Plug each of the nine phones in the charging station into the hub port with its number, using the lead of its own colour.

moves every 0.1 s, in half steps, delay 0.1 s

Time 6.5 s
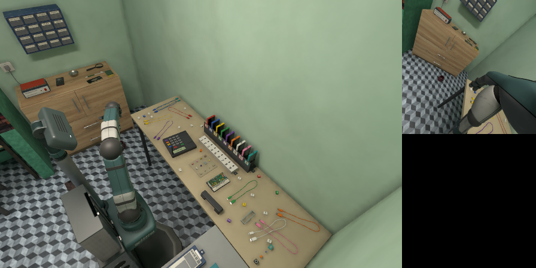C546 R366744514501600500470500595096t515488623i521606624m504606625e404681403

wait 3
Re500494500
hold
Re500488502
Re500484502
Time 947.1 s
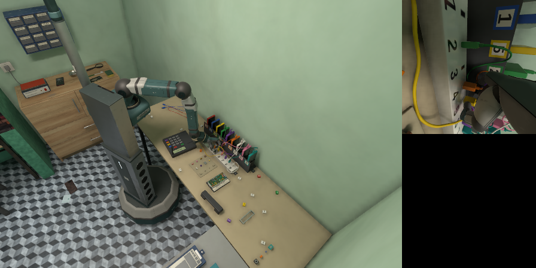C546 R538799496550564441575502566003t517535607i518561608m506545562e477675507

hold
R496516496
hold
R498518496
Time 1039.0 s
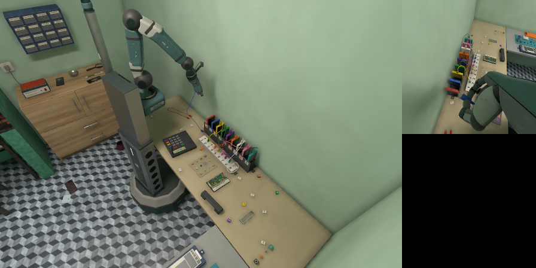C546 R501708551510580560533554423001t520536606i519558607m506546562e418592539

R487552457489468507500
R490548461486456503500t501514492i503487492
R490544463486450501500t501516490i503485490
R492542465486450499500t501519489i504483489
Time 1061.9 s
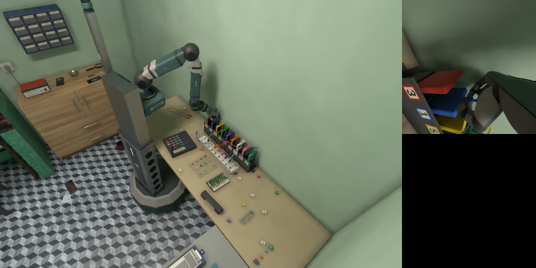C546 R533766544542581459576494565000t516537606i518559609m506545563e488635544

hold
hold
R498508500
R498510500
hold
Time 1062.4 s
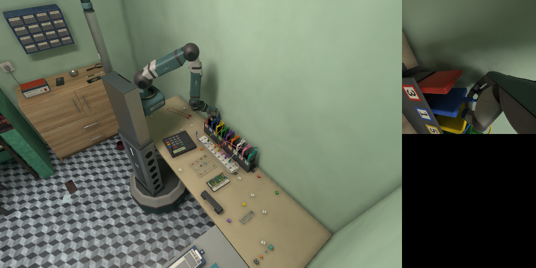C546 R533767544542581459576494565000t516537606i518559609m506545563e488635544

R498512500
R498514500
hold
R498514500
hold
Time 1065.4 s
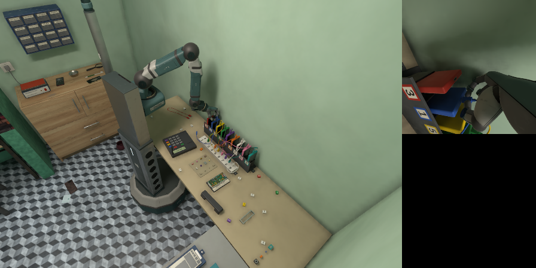C546 R534766544542581459576494565000t518537606i524559609m506546561e488635544

R500502500t501502498i500496496m500499505
Rt501495501i499503498m500499508
Rt501494500i498505499m500499507
R500494500t501494501m500500508
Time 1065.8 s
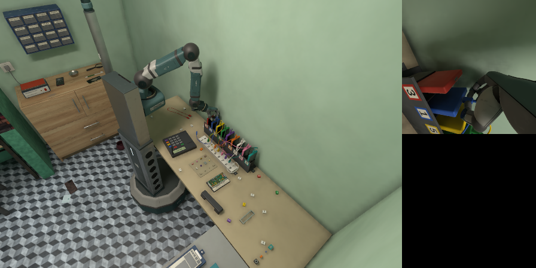C546 R534766544541581459576495565001t517536606i519559608m506545566e488635544

R502484498t500497500i499503500
R504478496i500501500m500500506
R504480496500502500500m499500506
R502486498i500499500
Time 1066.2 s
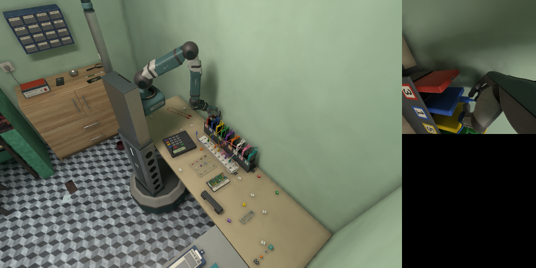C546 R534764544541581458576495565009t518530607i518564608m506544574e486632544

Rm500500502
Rm500500499
Rt500501500m500499498
hold
Rm500500498
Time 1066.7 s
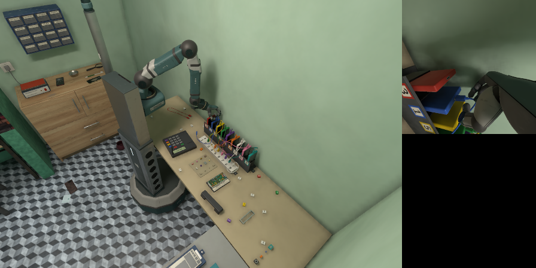C546 R534762543541581458576494565007t518531606i518563608m506543576e485631544

Rt500503500i500497500
Rt500504500i501495500
R500498500t500504500m500500499
Rt500503500i501495500
Ri500495500
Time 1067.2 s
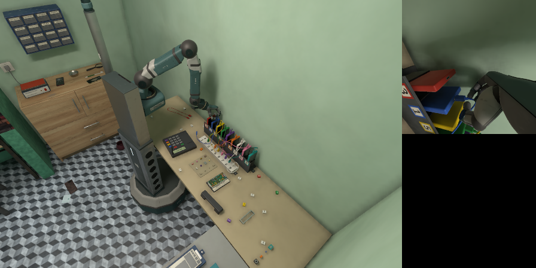C546 R534762543541581458576494565002t518535607i519559608m506543575e485630544

Rt500502500i500495500
Rt500497500i500495500
R500502500i501495500
R498506500i501495499
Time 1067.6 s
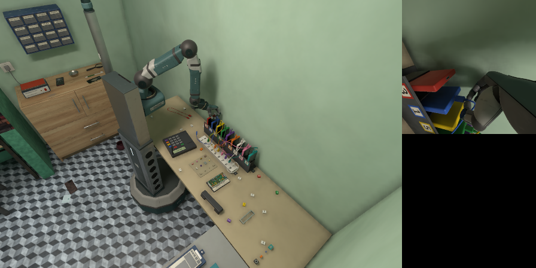C546 R534762543541581458576494565000t518535607i519554608m506543574e485630544

R496510500i501495499
R496512500t500501499i500499499
R498514500496498498500t501509496i501494497m500500498
R498514500494494497500t502518490i503487491m500500497
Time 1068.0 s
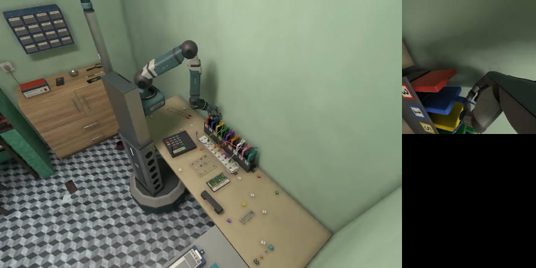C546 R534762544542581458576494565000t518534606i520550606m506543574e486631544

R496514500496498500500t503524485i504481486m500500497
R494514499503502506500m500500497
R491514495507508507500i504481487m500500497
R493516493509510509500t503521486i504481486m500500497
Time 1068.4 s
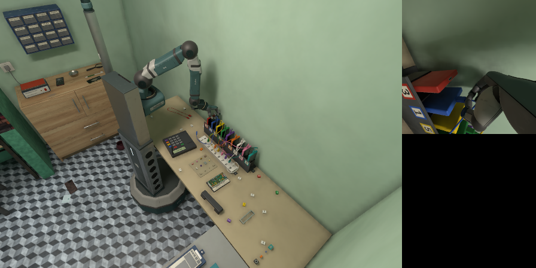C546 R534763544542581459576494565000t518539604i520549605m506543570e486632544

R495518492503504506500m500500497
R497518494496498500500i505480485m500500497
R496520496494496499500m500500497
R494520499494496499500m500500497
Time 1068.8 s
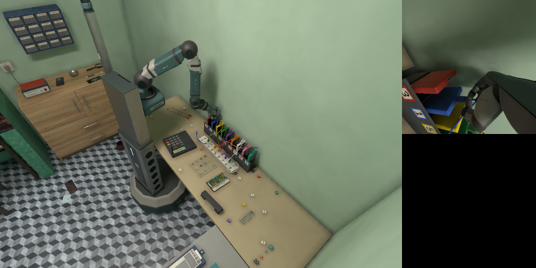C546 R534763544540582459577493563000t518539604i520549605m506544567e486631544

Rm500500497
Rt504521486m500501498
hold
Rm500501499
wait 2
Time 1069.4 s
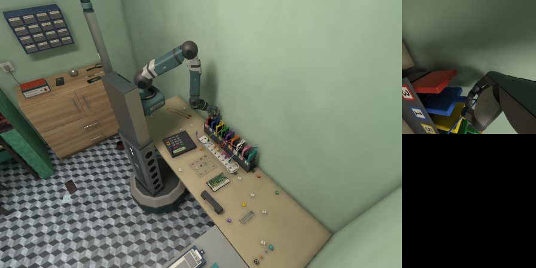C546 R534763544542581459576493564000t518540604i520549605m506545563e486632544

R496522496494496499500
R498522498492494497500
R496522496496498502500
R493522495503504508500
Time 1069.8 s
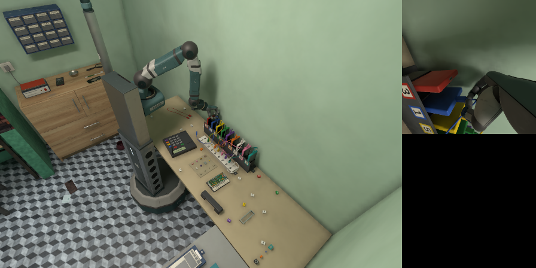C546 R534763544544580458575494566000t518540604i520549605m506545563e487633544

R493522493507508509500
R493522491507508509500
R495522490500504504500
R497524492494498501500
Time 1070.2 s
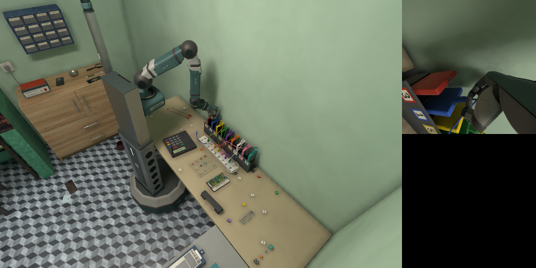C546 R534763544539583460578493562000t518540604i520549605m506545563e486631544

R495524494494496499500
R494524497494496499500
hold
hold
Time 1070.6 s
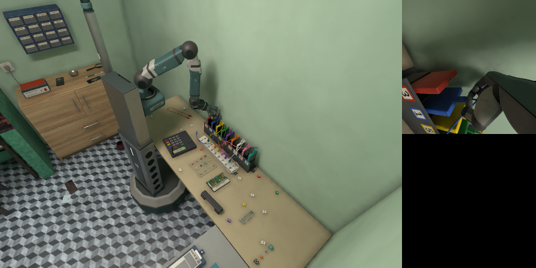C546 R534763544542581459576493564000t518540604i520549605m506545563e486632544

R497518494
R499512494t502514492i503487491m500500502
R499508494t501501500i500502499m500500505
R500504496t500492503i498513502m500498508
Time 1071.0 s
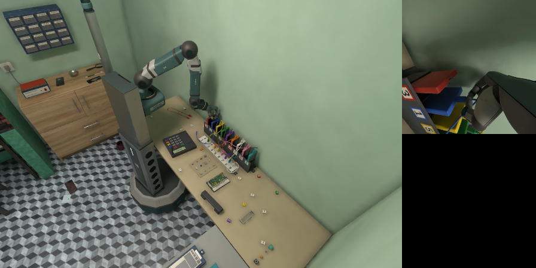C546 R534763544541581459576494564000t518540604i520549605m506545564e486632544

R500502496t500489504i498515503m500499509
R500502498t500488504i498514503
R500500498t500492502
R502498500t500499499i500501500m500500503
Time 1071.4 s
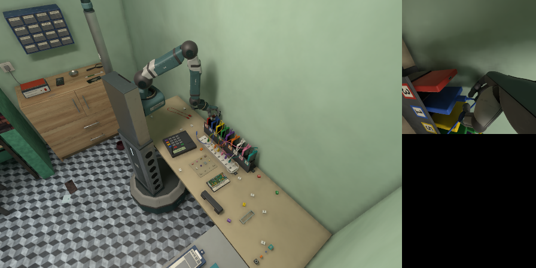C546 R534763543541581458576494564011t518528608i518566608m506543573e486631544

R500496502i500498500
R496494504500498500500t500502499
R493492507i500498500
R489490509500498500500m500501500
